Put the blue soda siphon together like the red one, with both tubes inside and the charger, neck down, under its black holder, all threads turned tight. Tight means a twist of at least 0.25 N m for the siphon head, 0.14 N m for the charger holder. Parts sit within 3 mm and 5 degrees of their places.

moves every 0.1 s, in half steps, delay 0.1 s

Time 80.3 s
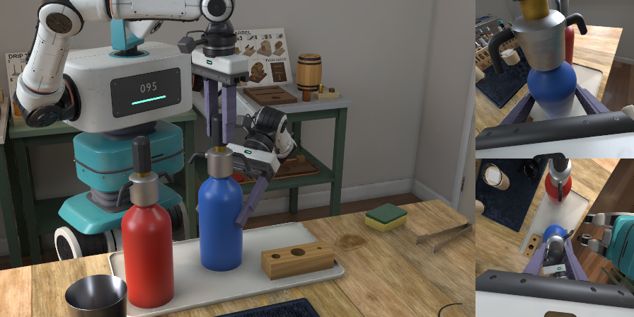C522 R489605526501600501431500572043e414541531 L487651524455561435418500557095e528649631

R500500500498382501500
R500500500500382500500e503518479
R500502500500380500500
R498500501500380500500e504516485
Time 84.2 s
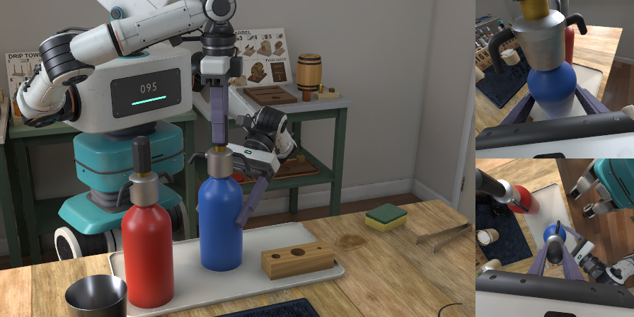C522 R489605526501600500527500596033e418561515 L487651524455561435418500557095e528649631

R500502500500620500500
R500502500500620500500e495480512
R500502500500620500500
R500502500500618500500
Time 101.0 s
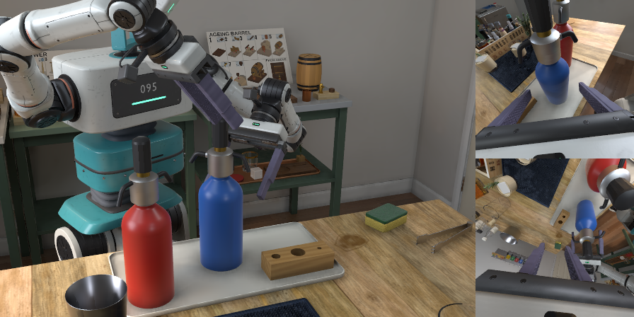C522 R493586494555579527442512581053e393554510 L495640538462567436414500551124e536642638

L516470528
L522460536
L525456541
L525458541
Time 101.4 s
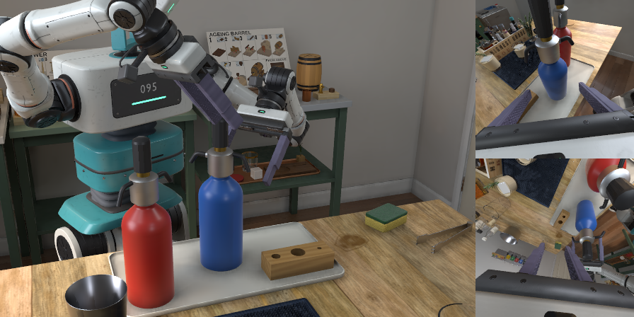C522 R493586494555579527442512581053e393554510 L500633544462567436414500551124e538639641

L518468531
L511480519e504492503
Re500492504 L506492508
L501498502
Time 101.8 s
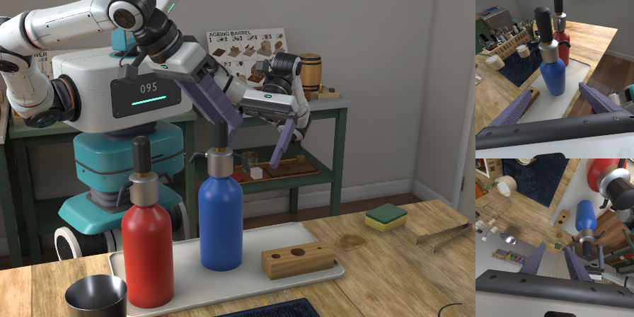C522 R493586494554579527442512581053e393554510 L503627550462567436414500551124e541636645

L500500500
hold
hold
hold
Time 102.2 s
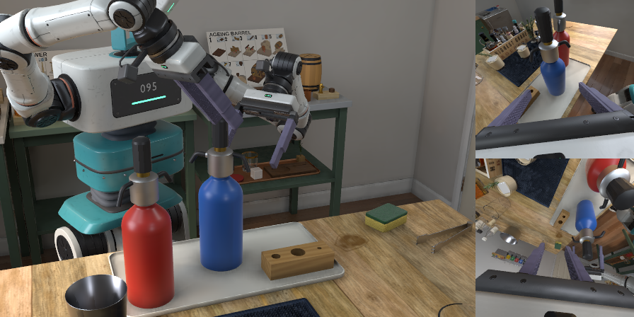C522 R493586494555579527442512581053e393553511 L503627550462567436414500551124e541636645

hold
hold
hold
hold
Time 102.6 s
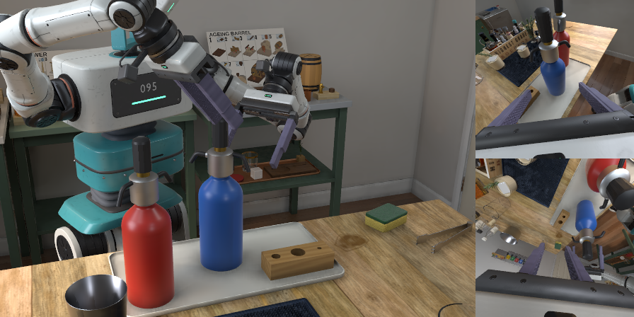C522 R493586494554579527442512581053e393553511 L503627550462567436414500551124e541636645

done
